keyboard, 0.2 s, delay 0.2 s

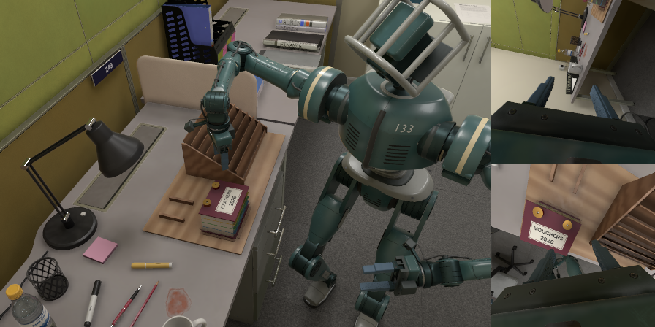R -92 834 953, 0 100 0, -34 0 94, 70. L 293 918 572, -100 8 -2, 8 100 0, 70. Base. Camera 1047, -1 67 74, 100 2 0

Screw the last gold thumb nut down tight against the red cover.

-
